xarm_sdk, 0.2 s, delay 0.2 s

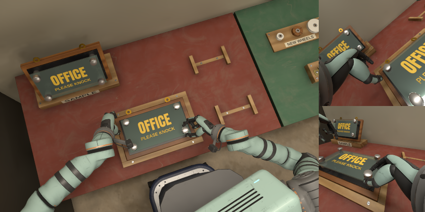R 360 -27 61, 2 69 -72, 100 0 2, 14, tips 13 21 104, 13 58 106, 6 38 54. L 451 208 114, -2 -21 -98, -100 8 0, 27, tips 13 -12 104, 13 -67 106, 5 -37 62. Base. Camera 235 139 1163, 21 -9 -97, -32 -95 2
right.set_servo_cartesian([359.6, -27.5, 60.9, 178.0, -44.0, 91.2])
right.set_gripper_position(145)
right.move_thumb(12.7, 21.4, 104.4)
right.move_index(13.0, 57.9, 105.6)
right.move_middle(5.5, 37.7, 53.9)
left.set_servo_cartesian([450.7, 208.2, 114.0, 179.9, -11.9, -94.8])
left.set_gripper_position(289)
left.move_thumb(13.1, -11.9, 104.2)
left.move_index(12.6, -67.0, 105.7)
left.move_middle(5.5, -36.8, 62.3)
base.move(0.0, 0.0, 0.0)

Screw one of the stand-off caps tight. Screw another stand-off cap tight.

right.set_servo_cartesian([378.3, -41.8, 93.1, 178.0, -44.0, 91.2])
right.set_gripper_position(284)
right.move_thumb(12.7, 12.4, 104.4)
right.move_index(13.0, 66.9, 105.6)
right.move_middle(5.5, 37.3, 60.2)
left.set_servo_cartesian([450.6, 208.3, 114.0, 179.9, -12.0, -94.8])
left.set_gripper_position(285)
left.move_thumb(13.3, -12.5, 104.2)
left.move_index(12.7, -67.1, 105.7)
left.move_middle(5.5, -36.8, 62.4)
base.move(0.0, -0.2, 0.0)
